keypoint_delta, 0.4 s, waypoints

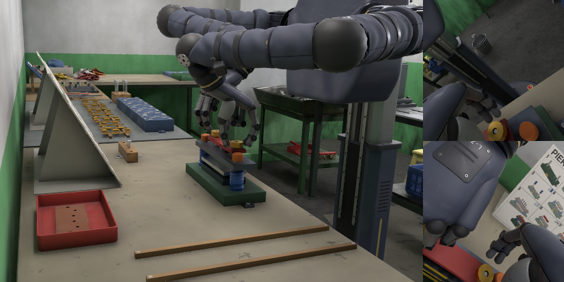R 21 213 1098, 0 100 0, -92 0 -39, 36, tips 15 21 124, 23 72 125, 6 72 125, -10 40 65, -22 39 59. L 65 226 985, 0 100 0, -92 0 -39, 36, tips 15 -21 124, 24 -72 125, 6 -73 125, -10 -40 66, -21 -39 59. Base. Camera 352, 1 23 97, 100 -3 0

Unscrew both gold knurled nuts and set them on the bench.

R500516501499499499499499499t500500500i500500500m500500500r500500501l500500500 L500503501495500498503500501t500500501m500500500r500500500l501500499 B500500500
